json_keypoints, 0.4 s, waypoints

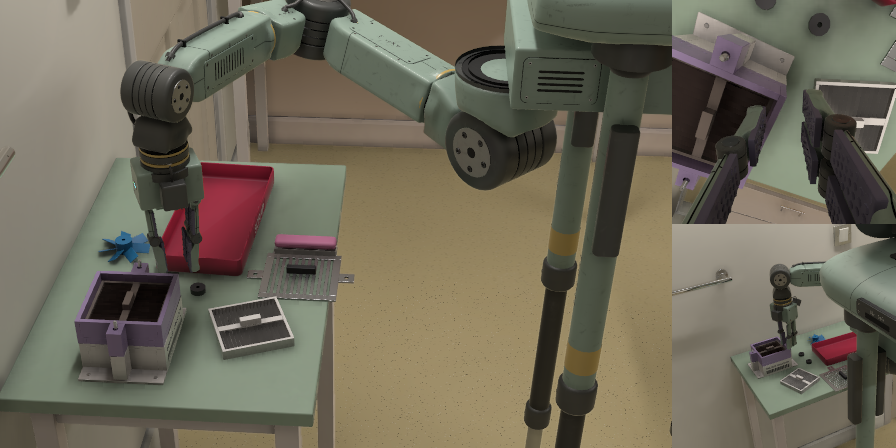R 655 93 852, -1 0 -100, -91 -42 1, 27. Base. Camera 328 1284 1690, 8 -84 -54, -100 -9 0
{"arm": {"points": [656.4, 92.4, 972.0, 676.9, 102.6, 851.9, 633.9, 82.6, 852.2]}, "base": [0.0, 0.0, 0.000]}

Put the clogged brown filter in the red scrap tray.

{"arm": {"points": [710.3, 139.8, 969.9, 734.1, 141.2, 849.9, 686.7, 139.5, 849.8]}, "base": [-0.4, 0.3, 0.000]}
